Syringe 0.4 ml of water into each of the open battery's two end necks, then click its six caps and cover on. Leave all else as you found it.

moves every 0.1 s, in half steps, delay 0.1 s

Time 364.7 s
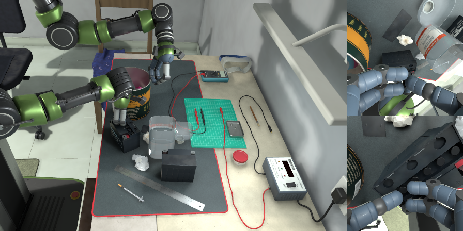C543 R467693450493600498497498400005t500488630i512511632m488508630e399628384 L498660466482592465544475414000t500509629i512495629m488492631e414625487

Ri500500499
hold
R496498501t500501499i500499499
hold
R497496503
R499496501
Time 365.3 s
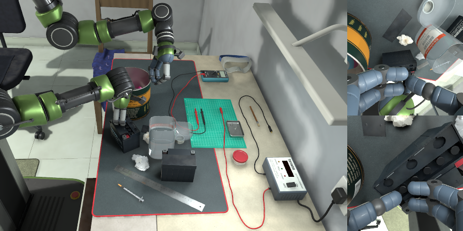C543 R466693450493600498497498400007t500487630i512512631m488510631e399628384 L498660466482592465544475414000t500509629i512495629m488492631e414625487

R499494501
R500492500 Lt500498499m500505497
R499492499
hold
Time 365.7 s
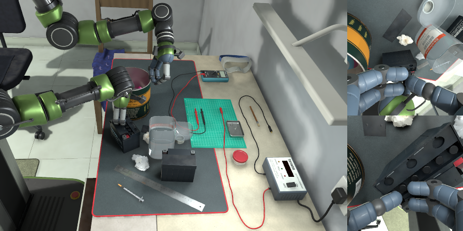C543 R466692450493600498497498400006t500488629i512512631m488510631e399628384 L498660466482592465544475414000t500509629i512495629m488492631e414625487

hold
hold
hold
R500498500486500500500
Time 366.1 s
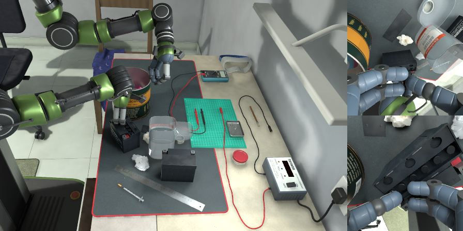C543 R467692450493600498497498400006t500488629i512512631m488510631e399628384 L498660466482592465544475414000t500509630i512495629m488493631e414625487

R503498497470500498500
R506496497459498495500
R506496497452498494500
R504494496451498492500
